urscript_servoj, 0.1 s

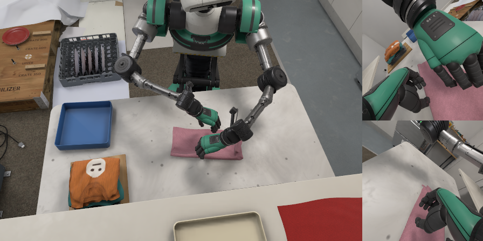R joints 85 21 -68 88 90 -72 -36, 520 68 57, 1 0 -100, -9 100 0, 28, tips 15 25 124, 21 68 125, 4 68 125, -12 69 122, -27 71 109. L joints 85 25 -56 64 91 -80 -54, 642 77 55, 0 1 -100, -9 100 1, 28, tips 15 -25 124, 21 -68 125, 4 -68 125, -13 -69 122, -28 -71 109. Torso joints 124. Base. Camera 1162 2 1093, -53 -4 -85, -11 99 2
servoj([1.4892, 0.3728, -1.1812, 1.5404, 1.5631, -1.2510, -0.6253]) # right
rq_move(181) # right
set_thumb([0.015, 0.025, 0.124]) # right
set_index([0.021, 0.068, 0.125]) # right
set_middle([0.004, 0.068, 0.125]) # right
set_ring([-0.012, 0.069, 0.122]) # right
set_little([-0.027, 0.071, 0.109]) # right
servoj([1.4915, 0.4339, -0.9806, 1.1168, 1.5857, -1.3973, -0.9463]) # left
rq_move(181) # left
set_thumb([0.015, -0.025, 0.124]) # left
set_index([0.021, -0.068, 0.125]) # left
set_middle([0.004, -0.068, 0.125]) # left
set_ring([-0.013, -0.069, 0.122]) # left
set_little([-0.028, -0.071, 0.109]) # left
set_torso([0.124])
set_base([0.000, 0.000, 0.0000])

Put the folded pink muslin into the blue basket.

servoj([1.4870, 0.3701, -1.1830, 1.5364, 1.5609, -1.2486, -0.6275]) # right
rq_move(169) # right
set_thumb([0.015, 0.021, 0.124]) # right
set_index([0.021, 0.072, 0.125]) # right
set_middle([0.004, 0.073, 0.125]) # right
set_ring([-0.012, 0.074, 0.122]) # right
set_little([-0.027, 0.075, 0.109]) # right
servoj([1.4888, 0.4335, -0.9808, 1.1147, 1.5847, -1.3951, -0.9493]) # left
rq_move(171) # left
set_thumb([0.015, -0.021, 0.124]) # left
set_index([0.021, -0.072, 0.125]) # left
set_middle([0.004, -0.073, 0.125]) # left
set_ring([-0.013, -0.073, 0.122]) # left
set_little([-0.028, -0.075, 0.109]) # left
set_base([0.000, 0.000, -0.0003])
